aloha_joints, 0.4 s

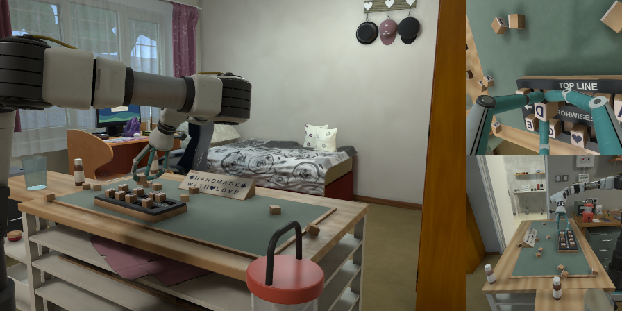R joints 82 35 -92 89 -79 52 1, 569 64 105, 11 56 -82, -68 -56 -47, 20, tips 0 -6 200, 6 4 200, -31 18 202. Torso joints 486. Base. Camera -362 -863 398, 84 52 -17, 53 -85 0
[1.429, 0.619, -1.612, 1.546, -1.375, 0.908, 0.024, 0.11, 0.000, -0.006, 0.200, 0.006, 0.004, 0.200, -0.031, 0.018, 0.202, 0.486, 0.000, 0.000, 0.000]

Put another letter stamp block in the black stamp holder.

[1.430, 0.525, -1.627, 1.536, -1.473, 0.874, -0.072, 0.03, 0.000, -0.005, 0.199, 0.003, 0.003, 0.200, -0.028, 0.016, 0.202, 0.486, 0.000, 0.000, 0.000]
